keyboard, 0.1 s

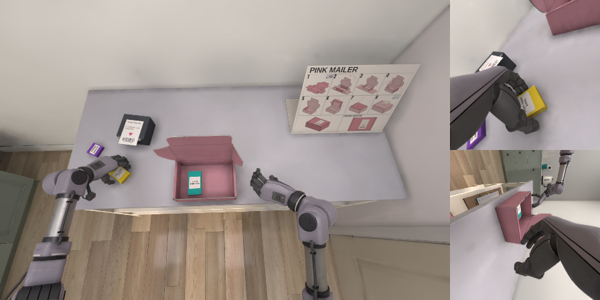R 143 704 161, -9 64 77, -100 -4 -9, 40, tips 15 19 124, 23 74 125, 5 74 125, -13 74 121, -34 75 109. L -444 807 206, 0 100 0, -57 0 -82, 69, tips 15 -4 124, 24 -88 125, 5 -89 125, -15 -89 122, -36 -85 110. Base. Camera 1605, 0 93 36, 100 0 0

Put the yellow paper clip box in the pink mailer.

R> x1 L> x3 thumb 0 -2 0 index 0 3 0 middle 0 2 0 ring 0 2 0 little 1 2 0
